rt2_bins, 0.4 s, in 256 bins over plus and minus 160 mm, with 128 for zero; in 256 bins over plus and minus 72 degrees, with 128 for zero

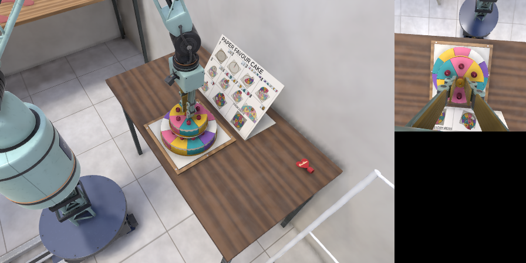R 629 -189 167, 0 0 -100, 7 100 0, 26. Base. Camera 265 -797 971, 33 49 -80, 83 -56 0

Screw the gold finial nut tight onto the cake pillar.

0 128 128 128 128 128 128 203 128 128 128
